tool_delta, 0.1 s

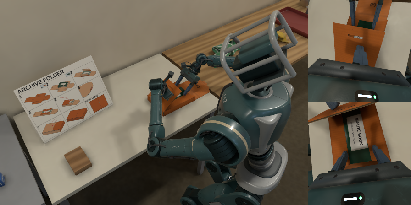R 125 1057 1171, -55 77 -33, -53 -1 84, 74. L 47 1002 1084, 28 77 58, 60 33 -73, 0. Base. Camera 1098, -2 70 71, 100 3 0

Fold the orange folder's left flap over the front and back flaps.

R488497513503497499501 L498494530502495471500
